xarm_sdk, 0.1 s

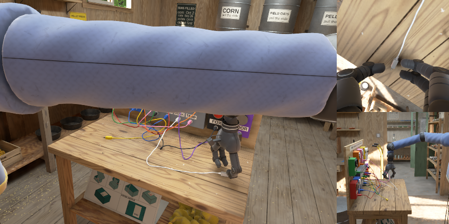R 736 -514 33, 7 -6 -100, 67 74 1, 34, tips 0 -29 159, 15 27 160, -15 27 160. Base. Camera -9 -683 542, 80 48 -37, 54 -84 8
arm.set_servo_cartesian([736.1, -513.9, 32.9, 179.6, 5.3, 137.9])
arm.set_gripper_position(190)
arm.move_thumb(0.0, -29.2, 158.8)
arm.move_index(15.2, 27.1, 159.8)
arm.move_middle(-15.2, 27.4, 159.9)
base.move(0.0, 0.0, 0.0)

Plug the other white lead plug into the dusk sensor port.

arm.set_servo_cartesian([741.0, -516.3, 32.7, 179.7, -7.3, 137.8])
arm.move_thumb(0.0, -29.4, 159.1)
arm.move_index(15.2, 26.9, 159.6)
arm.move_middle(-15.2, 26.9, 159.8)
base.move(-0.1, 0.0, 0.0)
